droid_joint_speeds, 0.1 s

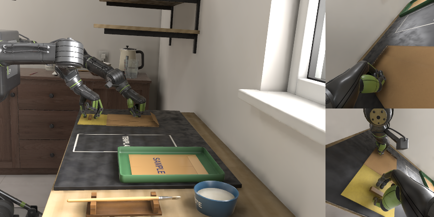R joints 95 15 -108 118 51 -87 115, 413 2 33, 1 0 -100, 100 -9 1, 29, tips 15 25 124, 24 69 125, 7 69 125, -10 41 65, -21 39 59. L joints 81 28 -97 79 58 -38 38, 624 57 7, 12 -8 -99, -86 49 -15, 0, tips 34 -66 102, 20 -42 63, 5 -40 64, -10 -38 59, -22 -37 55. Torso joints 317. Base. Camera 473 -1478 413, 17 96 -22, 99 -16 6

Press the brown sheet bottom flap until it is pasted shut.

[0.10, 0.03, 0.12, 0.05, 0.14, -0.06, -0.06, 0.69, 0.000, 0.000, 0.000, 0.000, 0.000, 0.000, 0.000, 0.000, 0.000, 0.000, -0.011, 0.012, 0.000, 0.000, 0.000, 0.00, 0.00, 0.00, 0.00, 0.00, 0.00, 0.00, 1.00, 0.000, 0.000, 0.000, 0.000, 0.000, 0.000, 0.000, 0.000, 0.000, 0.000, 0.000, 0.000, 0.000, 0.000, 0.000, 0.000, 0.000, 0.000, 0.00]
